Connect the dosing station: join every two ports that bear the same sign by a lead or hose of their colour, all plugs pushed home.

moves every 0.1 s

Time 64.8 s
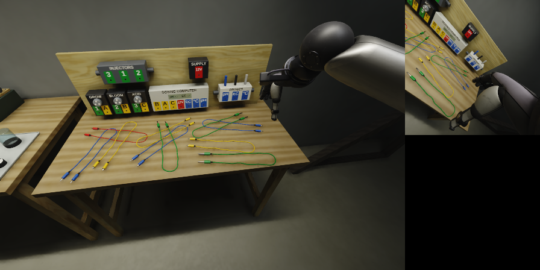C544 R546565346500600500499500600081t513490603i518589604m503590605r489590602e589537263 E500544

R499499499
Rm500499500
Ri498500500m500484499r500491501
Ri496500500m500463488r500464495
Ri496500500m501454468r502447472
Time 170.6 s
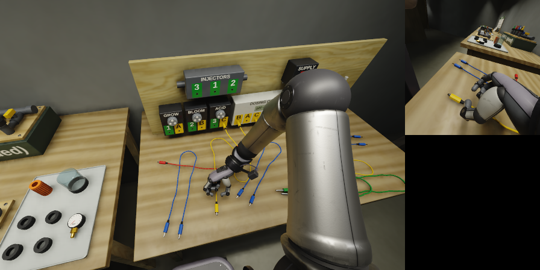C548 R512643304498583444400500503012t514522591i514557592m506537562r491534555e543540303 E488548

R498519481
R498518488
R499517494
R499514497
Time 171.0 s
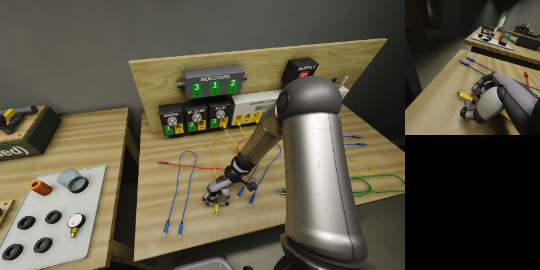C548 R512649299498583444400500503012t514522591i514557592m506537562r491534555e543544306 E488548

R500509499
R499504499
hold
R499500499t501504500i500496500
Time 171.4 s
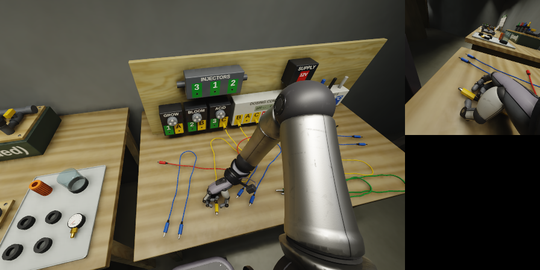C548 R512652299498583444400500503012t514522591i514557592m506537562r491534555e543546307 E488548

Rt501505500i500495500
Ri501495500
Ri500495500
Ri501495500
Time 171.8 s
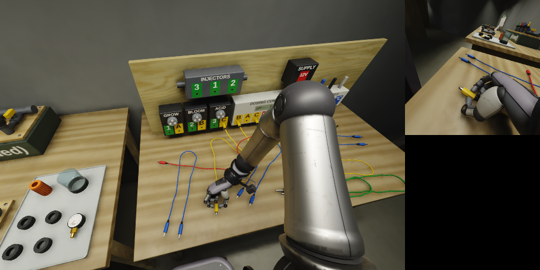C548 R512652299498583444400500503005t514526591i515552592m506537562r491534555e543546307 E488548

Rt500501500i501495500
Rt500499500i500499500
Rt500503498i500496498
Rt501508496i501492495m500500497r500500498
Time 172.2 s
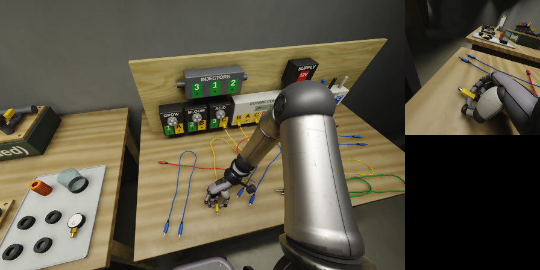C548 R512652299498583444400500503004t514526591i515549592m506537562r491534555e543546307 E488548

Rt501510495i502490494
Ri502490495r500500497
Rm500500497
Rt501509496r500500498
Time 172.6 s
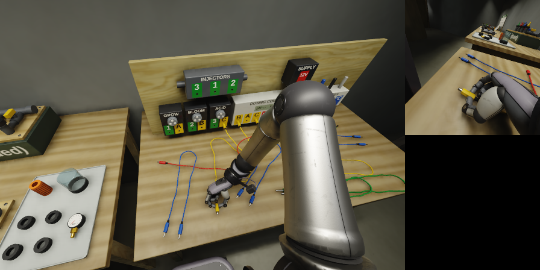C548 R512652299498583444400500503002t514528590i516547591m506537558r492534552e543546307 E488548

R499497500m500500497r500500498e503498499
R499495500m500500497r500500498
R499493499
R500493499m500500498r500501498
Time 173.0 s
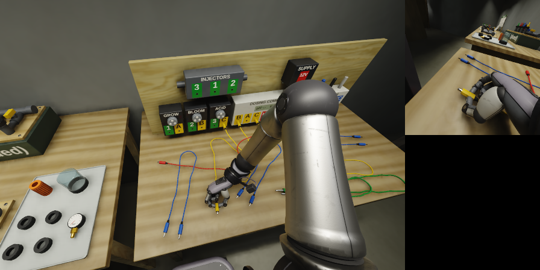C548 R512651299498583444400500503002t514528590i516547591m506537555r492534550e544545306 E488548

hold
hold
Rm500501499r500501498
R499499499
hold
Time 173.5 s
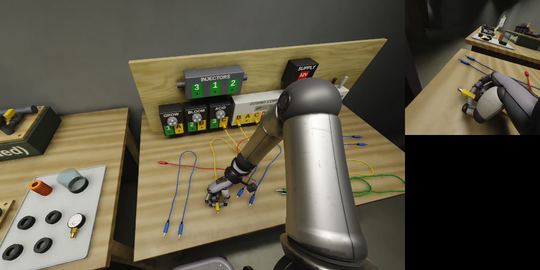C548 R512649299498583444400500503002t514528590i516547591m506538553r491536547e544544306 E488548

hold
R499489499t502515492i503486491
R499479499499500500500t503522487i504481485r500500501
R499468500494500500500t504522486i505480485r500501500
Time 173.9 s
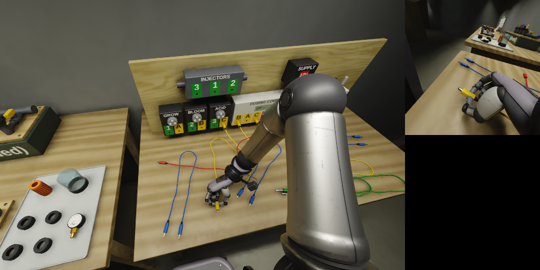C548 R512645299498583444400500503001t514528590i516547591m506538553r491536547e543542304 E488548

R499463503488500500500t503523486i505480484e493484491
R499459514483504502500
R498458528483509504500i505479484
R498464543488517506500
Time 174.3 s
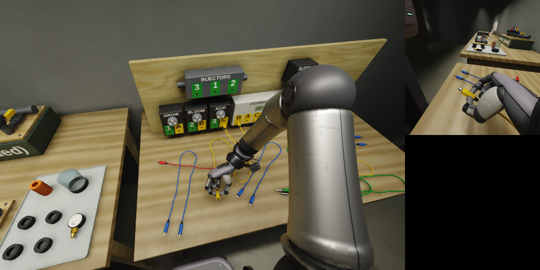C548 R511632304492571430400498509001t514529590i516547592m506538553r491537547e542537302 E488548

R497472554495523506500e518503500
R497481556498528506500e522505500
R497486552498531505500e522506500
R497490544496533504500e520504499
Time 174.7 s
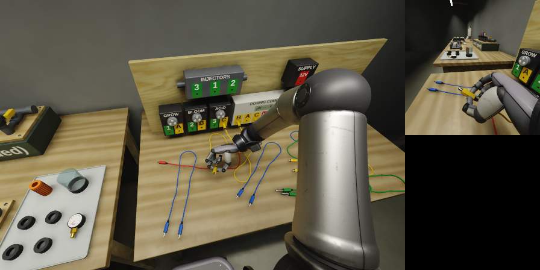C548 R509625322466567434409493540001t514529590i516546592m506538553r491537547e548539302 E488548

R496492538495534504500e519502497
R496494531494534504500e519499495
R497496526494534504500e519498493
R498497522495534503500e520496491
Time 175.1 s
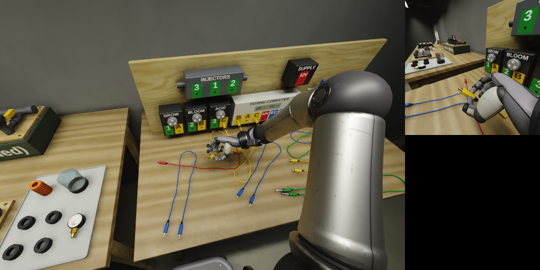C548 R507623334439561449432493573001t514529590i516546592m506538553r491537547e554539301 E488548

R498499518495534503500
R497499515496533503500
R497500513497533503500
R497500511497534502500
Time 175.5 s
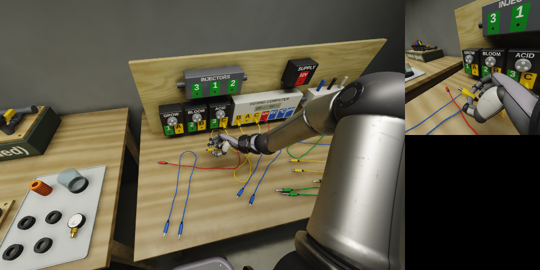C548 R506623340422556474465495593001t514529590i516546592m506538553r491537547e561537297 E488548

R498501509497534501500
R497502507497534500500
R497503506497533499500
R497504505497534498500
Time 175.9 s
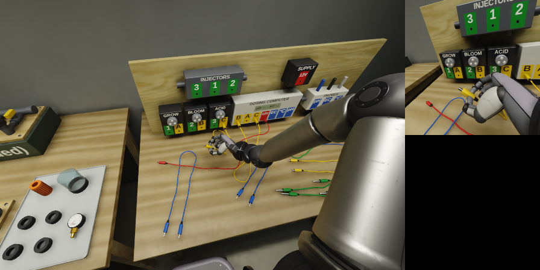C548 R505624344417556503503499600001t514529590i516546592m506538553r491537547e565536295 E488548

R498504505497534497500
R498504504496535496500
R498504504496534495500e441486504
R499505503495534494500
